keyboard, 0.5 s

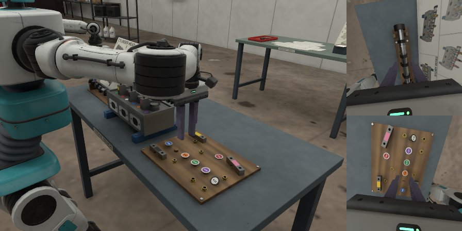R 47 411 729, 0 100 0, -80 0 -60, 35. L -389 419 1329, 0 100 0, 80 0 60, 45. Base. Camera 504, 0 43 90, 100 -1 0

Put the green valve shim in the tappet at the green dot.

R> d26 f53 s39
